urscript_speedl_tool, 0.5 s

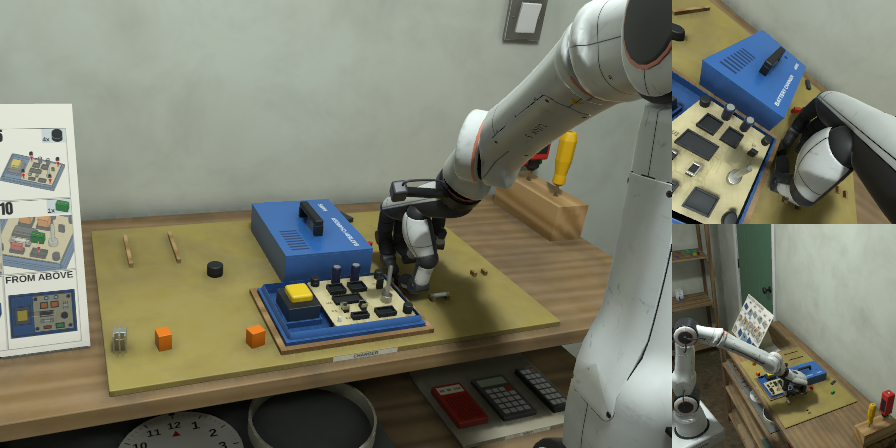R 143 479 877, 0 100 0, -37 0 93, 5, tips 24 47 154, 25 87 157, 9 61 105, -14 57 93, -30 56 84. Base. Camera 1310, 4 41 91, 100 -9 0

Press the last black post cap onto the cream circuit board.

speedl(in_tool([0.000, 0.000, 0.000, 0.00, 0.00, 0.00]), a=5)
rq_move(255)
set_thumb([0.001, 0.005, 0.000])
set_index([0.001, -0.011, 0.000])
set_middle([0.000, 0.000, 0.000])
set_ring([0.000, 0.000, 0.000])
set_little([0.000, 0.000, 0.000])
set_base([0.000, 0.000, 0.000])
